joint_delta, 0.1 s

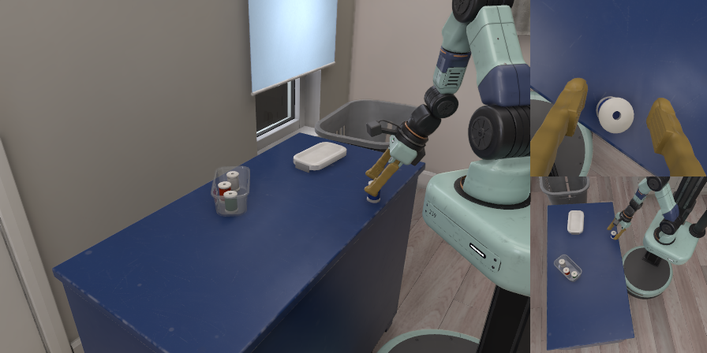R joints 98 28 140 -83 -26 -164, 122 -263 51, 40 -29 -87, -49 -87 6, 55. Torso joints 497. Camera 579 486 502, -23 -86 -46, -96 27 -3

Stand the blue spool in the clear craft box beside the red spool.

R500500500500500500474
